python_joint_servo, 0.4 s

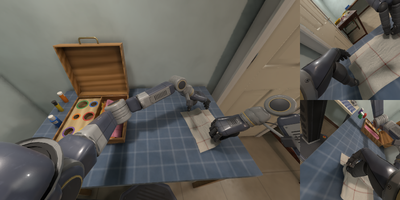R joints 64 66 -71 95 104 -101 -72, 390 -229 62, 0 0 -100, -28 96 0, 0, tips 16 43 123, 22 56 125, 4 55 124, -13 51 122, -28 53 109. L joints -1 67 -60 57 75 -56 -29, 570 -156 44, 6 -18 -98, -30 93 -19, 87, tips 15 4 124, 21 -98 126, 4 -97 125, -13 -98 122, -27 -94 107. Torso joints 470. Base. Head 14 46. Camera 112 18 533, 67 17 -72, 25 -97 0
right.servo_j([1.112, 1.147, -1.235, 1.667, 1.808, -1.768, -1.262])
right.gripper.move(0.000)
right.move_thumb(0.016, 0.043, 0.123)
right.move_index(0.022, 0.056, 0.125)
right.move_middle(0.004, 0.055, 0.124)
right.move_ring(-0.013, 0.051, 0.122)
right.move_little(-0.028, 0.053, 0.109)
left.servo_j([-0.013, 1.169, -1.051, 0.997, 1.313, -0.977, -0.499])
left.gripper.move(0.087)
left.move_thumb(0.015, 0.004, 0.124)
left.move_index(0.021, -0.098, 0.126)
left.move_middle(0.004, -0.097, 0.125)
left.move_ring(-0.013, -0.098, 0.122)
left.move_little(-0.027, -0.094, 0.107)
torso.move(0.470)
base.move(0.000, 0.000, 0.000)
head.move(0.248, 0.800)

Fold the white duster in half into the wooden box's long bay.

right.servo_j([1.112, 1.147, -1.235, 1.667, 1.808, -1.767, -1.261])
right.move_thumb(0.017, 0.051, 0.119)
right.move_index(0.021, 0.049, 0.122)
right.move_middle(0.004, 0.053, 0.123)
left.servo_j([-0.116, 1.257, -1.078, 0.862, 1.290, -1.066, -0.456])
left.gripper.move(0.086)
left.move_index(0.021, -0.097, 0.126)
left.move_ring(-0.013, -0.097, 0.122)
left.move_little(-0.027, -0.098, 0.106)
